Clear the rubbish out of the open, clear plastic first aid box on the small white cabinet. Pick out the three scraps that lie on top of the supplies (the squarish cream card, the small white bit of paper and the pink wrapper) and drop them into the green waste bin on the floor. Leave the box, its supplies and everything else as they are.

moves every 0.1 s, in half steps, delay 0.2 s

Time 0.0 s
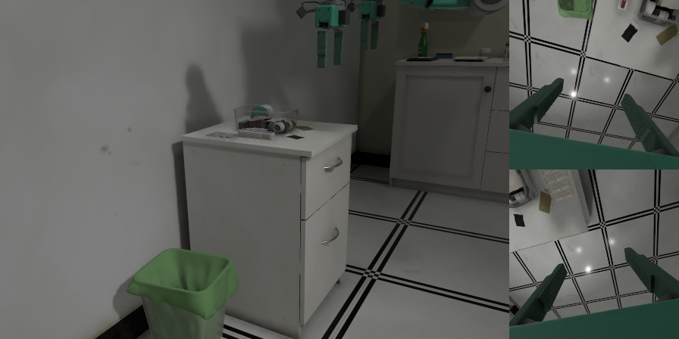C517 R602517636500600500551500586104e693479634 L555524551500600500551500586104e646481536

hold
B500502498
B500508493
B501516485
B501524477
B502532469
B502539461
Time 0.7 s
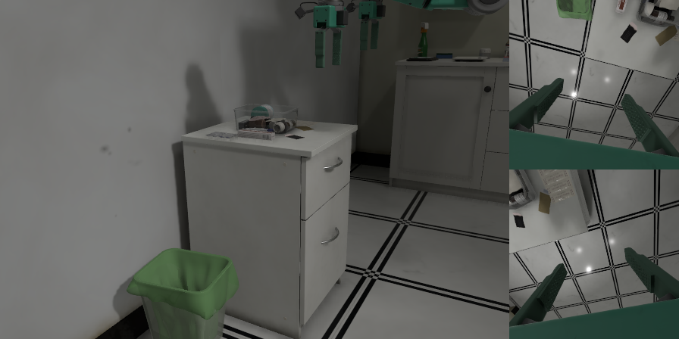C517 R601517636500600500553500585104e692479629 L552524552500600500553500585104e641481534

B503546455
B504552449
B505557444
B506562439
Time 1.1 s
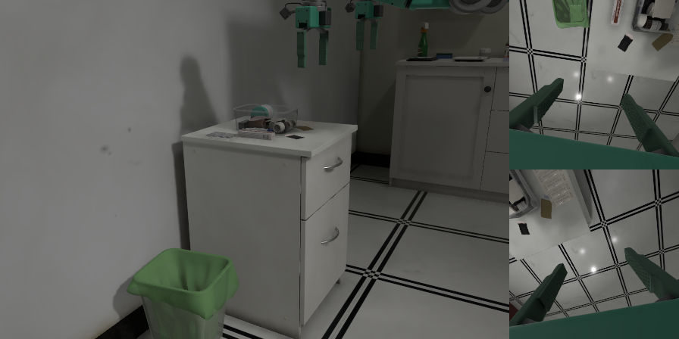C517 R599517634500600500563500578104e687479616 L540524557500600500563500578104e625481527

B506567435
B506570431
B507572429
B507574427
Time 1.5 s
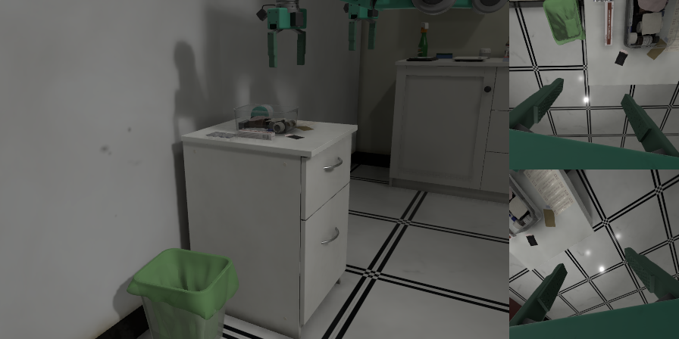C517 R594517632500600500574500567104e680479602 L525524565500600500574500567104e607481523

B507575426
B507574428
B507574428
B507571431
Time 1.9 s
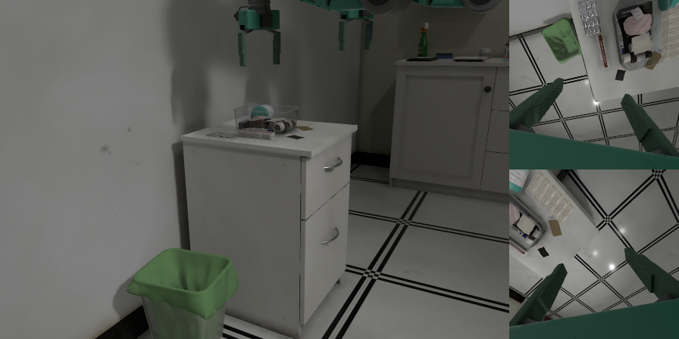C517 R587517630500600500588500548104e662479579 L504524581500600500588500548104e570481521

B507569432
B506565436
B505560440
B504555445
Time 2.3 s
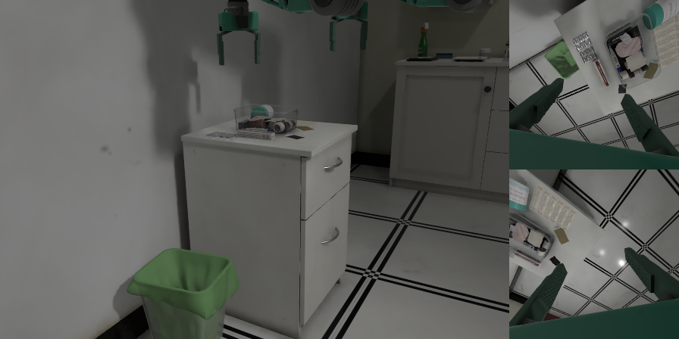C517 R581517630500600500595500530104e645479565 L489524598500600500595500530104e544481527

B504548453
B503542459
B502536465
B501528473
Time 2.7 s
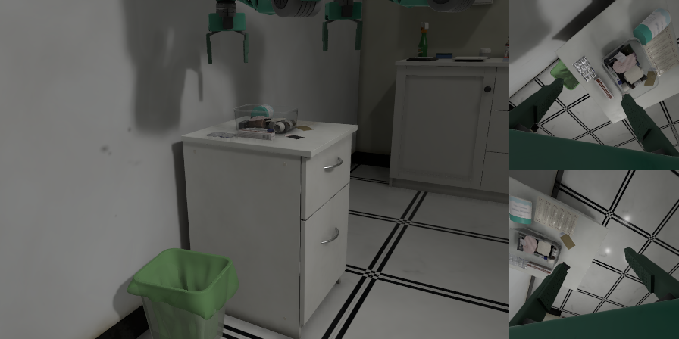C517 R577517630500600500599500515104e631479557 L481524613500600500599500515104e525481534

B501520481
B501512488
hold
hold
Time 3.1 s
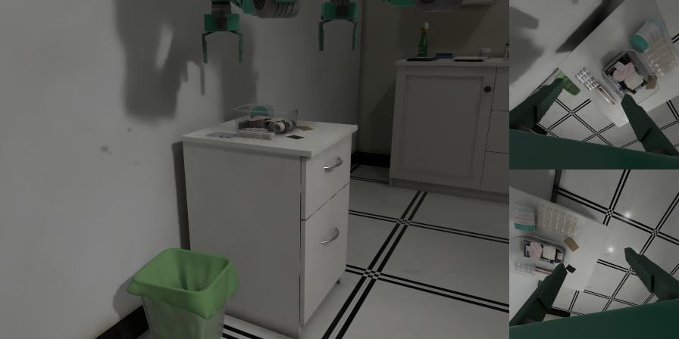C517 R574517631500600500600500508104e624479555 L478524621500600500600500508104e517481537

hold
hold
hold
L501498502500514500460
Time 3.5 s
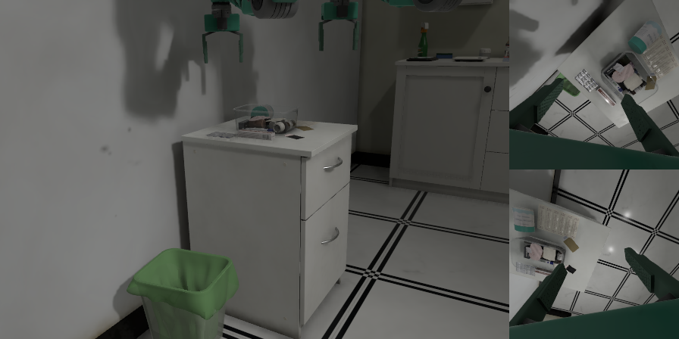C517 R575517631500600500600500507104e624479555 L478524621500600500600500507104e518481537

L507496502502526499460
L508494503502536499460
L510492505503540497500
L512492505504546499460
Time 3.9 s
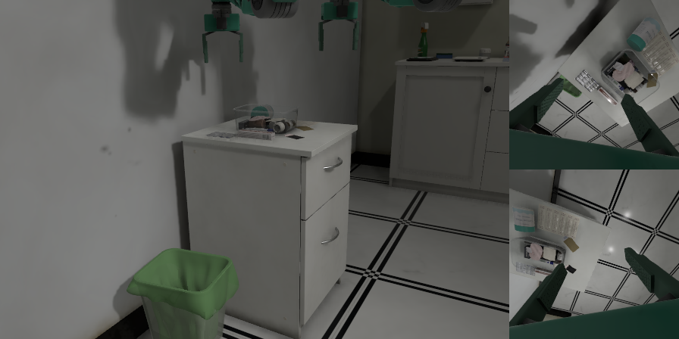C517 R575517631500600500600500507104e624479555 L479524621500600501600500497103e518481537

L515490505504548499460
L515488505503552500460
L517486507503554500464
L518486508503556500500
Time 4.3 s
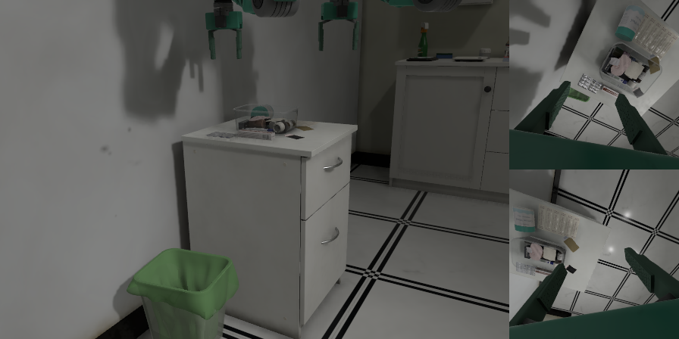C517 R574517631500600500600500507104e624479555 L481522622501600503596499471075e518480537

L522484507504556499500
L523482509506558500500
L525480510506558500500
L528480511506560500500
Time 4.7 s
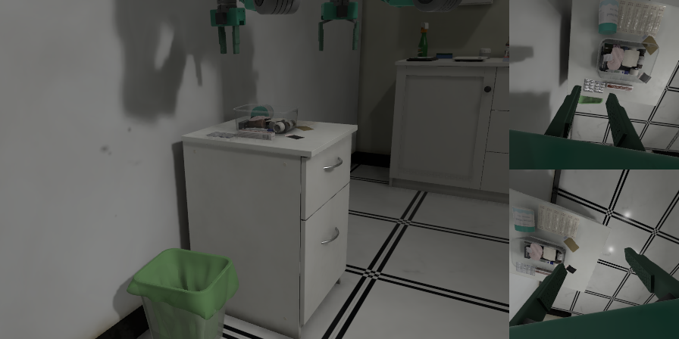C517 R574517631500600500600500507104e624479555 L484520624502600504578500438039e519479537

L528478511506560500500
L526478509507562502500
L525480510507560502500
L523482509505560503500
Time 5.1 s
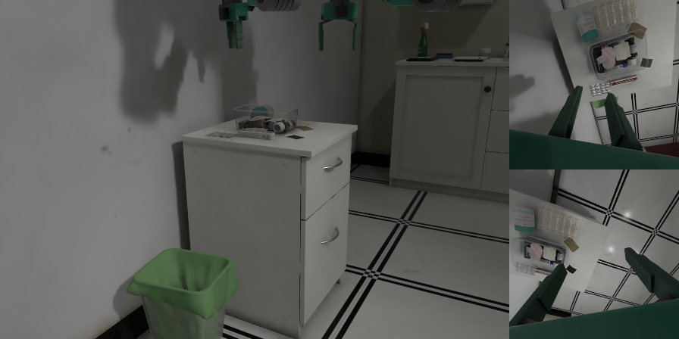C517 R575517631500600500600500507104e624479555 L490515626504600507544504410039e520477536

Re500502500 L522484510505558503500e504482499
L519484507505556503500
L517486507507556502500
L515488505507552502500
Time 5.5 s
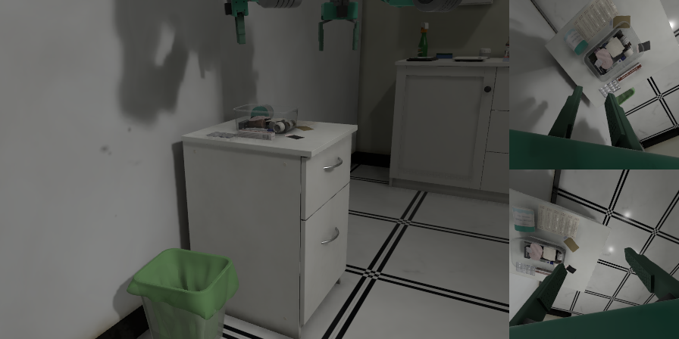C517 R575517631500600500600500507104e624479555 L494512627505599509510508401039e521475536

L514490507505550503500
L512490505505546503500
L510492505505544503500
L508494503505540503500
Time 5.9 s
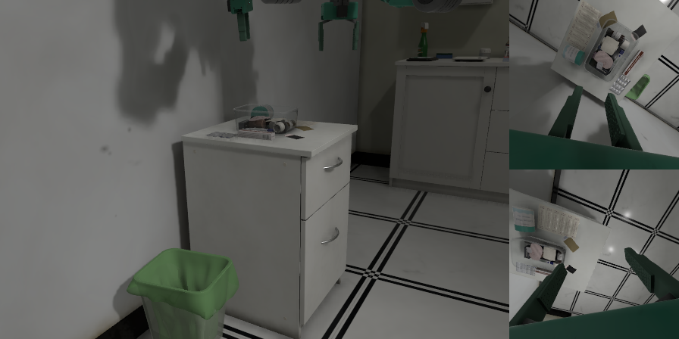C517 R574517631500600500600500507104e624479555 L497509629507599511474512404039e522473536

L505496503504534502500
L503498500504522502500
hold
hold
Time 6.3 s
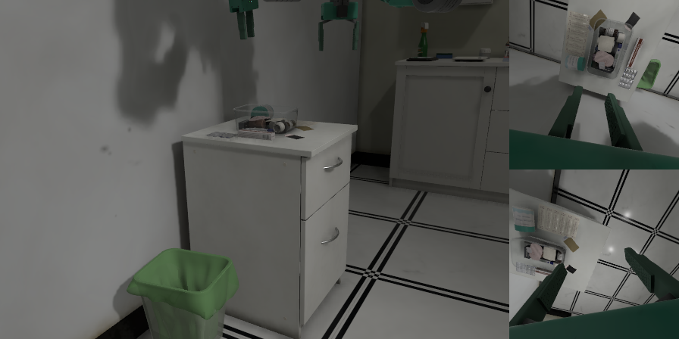C517 R575517631500600500600500507104e624479555 L499508630508599512447514416039e522472536

hold
hold
R500502500 L500502503
R500510500e500508500 L500510500e500506503
R500522500e500520500 L500522500e500518503
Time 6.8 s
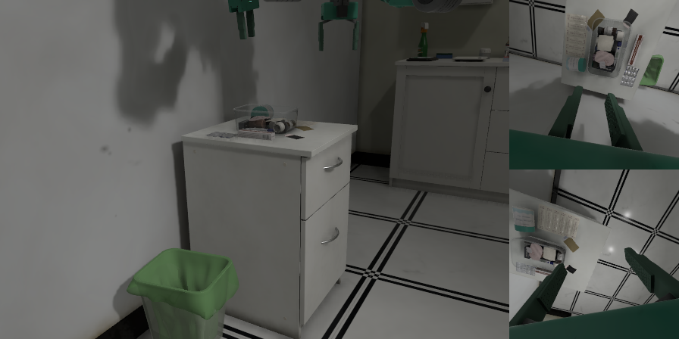C517 R574517631500600500600500507104e624479555 L499508630508599513446515417039e522472535

R500534500e500530500 L502534499e500530500
R500542500e502536499 L500542500e500536500
R500542500e502538499 L500542500e500536500
R500540500e502538499 L500542500e500536500
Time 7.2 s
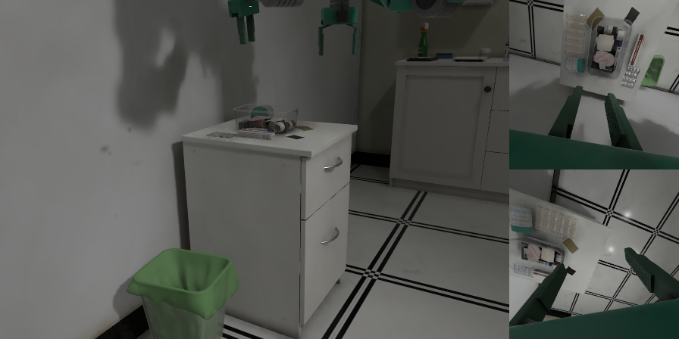C517 R574522631500600500600500507104e624482555 L499513630508599513446515417039e522475535

R500534500e500536500 L500536500e500534500
R500534500e500536500 L500534500e498536501
R500536500e500536500 L500534500e498536501
R500538500e500536500 L500536500e498536501
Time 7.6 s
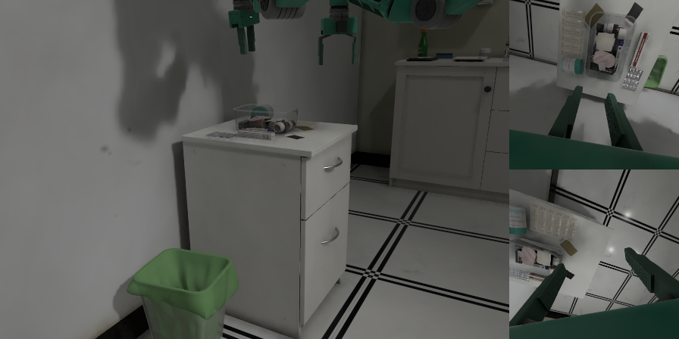C517 R574530631500600500600500507104e624490554 L499521630508599513446515417039e522482535

R500536500e500534500 L500536500e498534501
R500534500e500534500 L500534500e498534501
R500530500e500534500 L500532500e498534501
R500534500e500536500 L500534500e498536501
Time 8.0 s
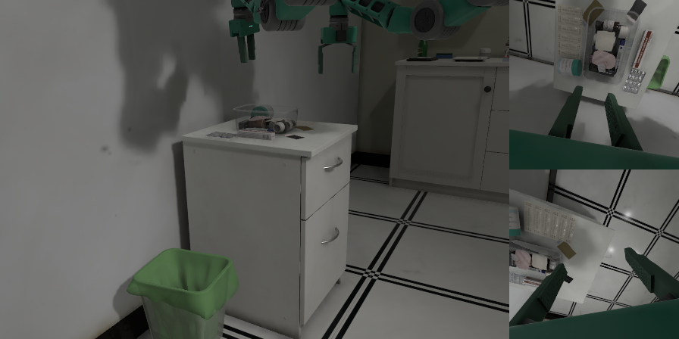C517 R574537631500600500600500507104e624497554 L499528630508599513446515417039e522489535

R500536500e500536500 L500536500e498536501
R500536500e500536500 L500534500e498534501
R500536500e500536500 L500536500e500534500
R500534500e500536500 L500536500e500534500
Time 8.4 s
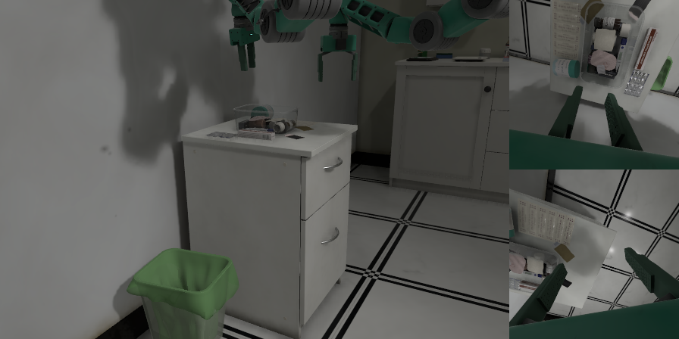C517 R574544631500600500600500507104e624505554 L499535630508599513446515417039e522497535

R500534500e500534500 L500536500e498536501
R500534500e500534500 L500534500e498534501
R500536500e500534500 L500534500e498534501
R500534500e500534500 L500534500e500534500
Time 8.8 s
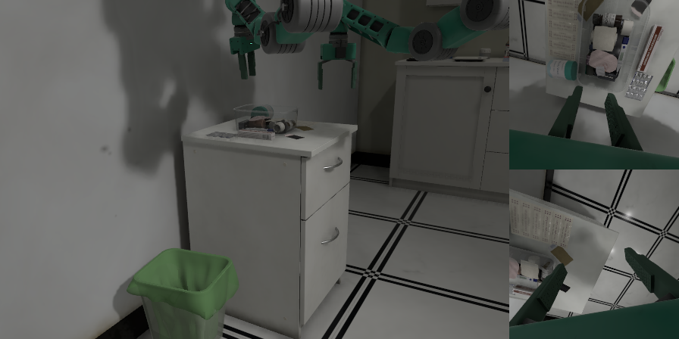C517 R574550631500600500600500507104e624510554 L499541630508599513446515417039e522502535

R500532500e500532500 L500532500e498534501
R500534500e500534500 L500534500e498534501
R500536500e500536500 L500534500e500534500
R500534500e500534500 L500534500e500534500
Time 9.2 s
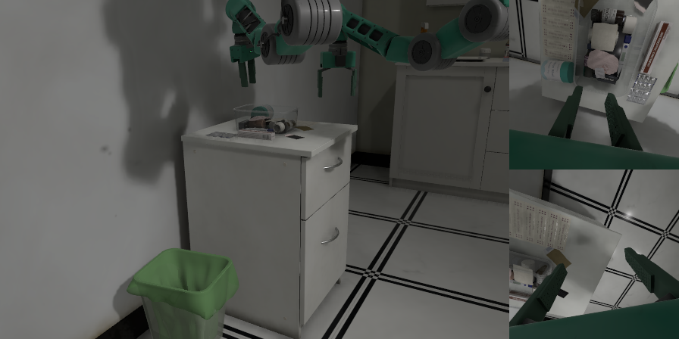C517 R574557631500600500600500507104e624518554 L499548630508599513446515417039e522511535

R500532500e500532500 L500532500e498532501
R500530500e500532500 L500532500e500532500
R500532500e500534500 L500532500e500532500
R500532500e500534500 L500534500e500534500
